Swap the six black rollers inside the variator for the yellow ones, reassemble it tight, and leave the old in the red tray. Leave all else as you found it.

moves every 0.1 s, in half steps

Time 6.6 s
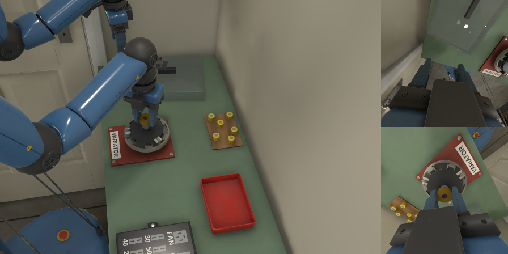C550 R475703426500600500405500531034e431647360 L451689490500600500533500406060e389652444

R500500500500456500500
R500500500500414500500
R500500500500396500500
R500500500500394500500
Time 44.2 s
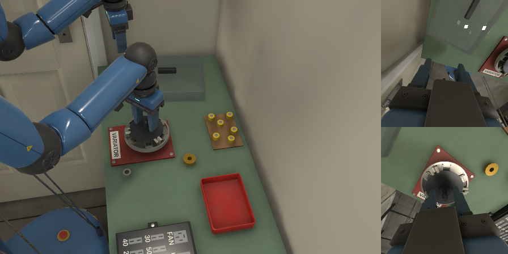C550 R475707426500600500584500445040e431647360 L451689490500600500533500406060e389652444

R500518500
hold
hold
hold
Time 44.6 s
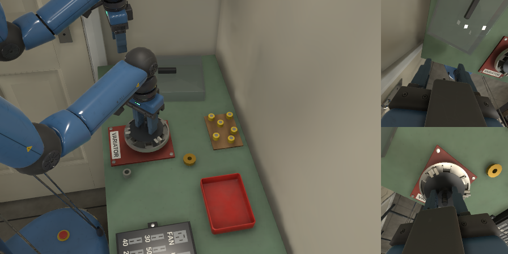C550 R475710426500600500584500445028e431647359 L451689490500600500533500406060e389652444

hold
R498496498
R498474500
R500452500
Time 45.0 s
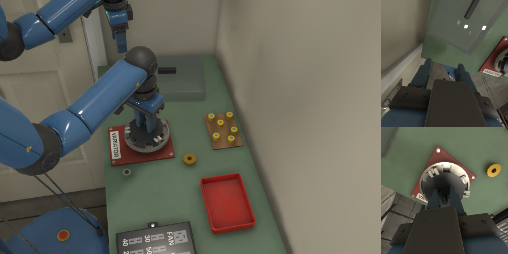C550 R475708426500600500584500445025e431647359 L451689490500600500533500406060e389652444

R500442500
R498440498
R498442500
R500446498
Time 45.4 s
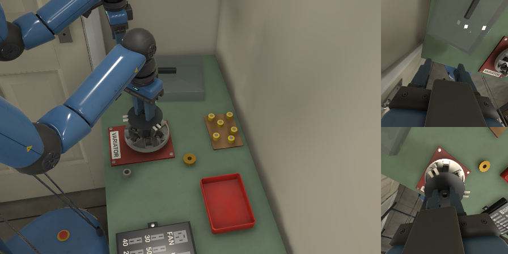C550 R474695426500600501584500445025e431647360 L451689490500600500533500406060e389652444

R507456486
R511472470
R518510447
R525546427
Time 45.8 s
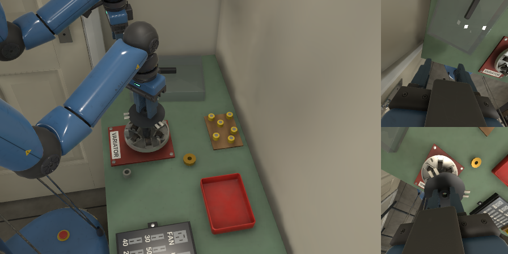C550 R477690420500600500584500445025e430648356 L451689491500600500533500406060e389652444

R530564413
R530570407
R530570409
R528566417
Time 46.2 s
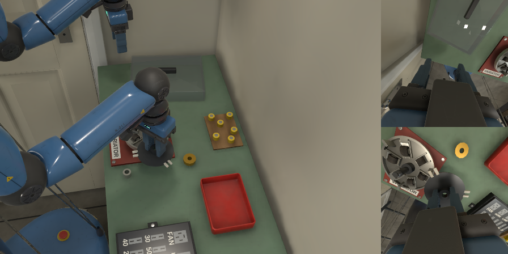C550 R484705400500600501584501445025e426651345 L451689490500600500533500406060e389652444

R521556441
R512544464
R505534482
R502530492
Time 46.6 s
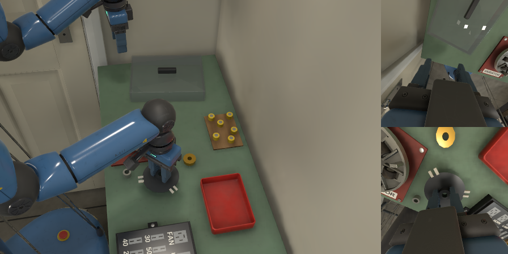C550 R487716390500600500584500445025e424652341 L451689490500600500533500406060e389652444

R502528496
R502528498
R500526500
R500524500
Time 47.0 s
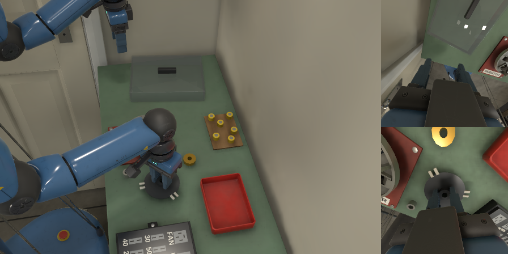C550 R487723390500600500584500445025e424652341 L451689490500600500533500406060e389652444

R500514500
hold
hold
R498500500500500500515
hold
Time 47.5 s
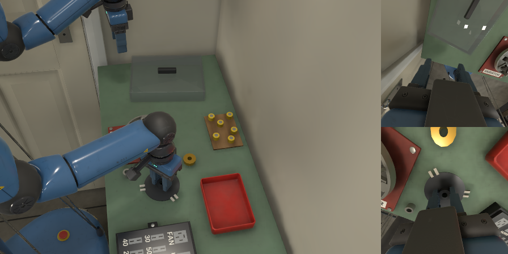C550 R487725390500600500584500445025e425652342 L451689490500600500533500406060e389652444

hold
hold
R500496500
R500480502
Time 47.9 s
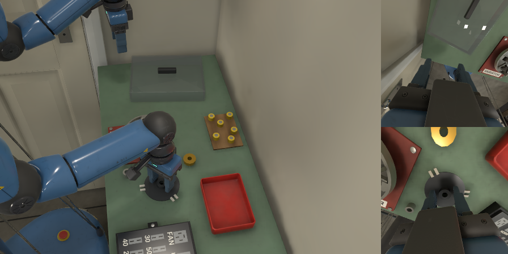C550 R487724390500600500584500445040e425652342 L451689490500600500533500406060e389652444

R498464506500496500500
R489458522500480500500
R482456543500464500482
R475448565500448500500
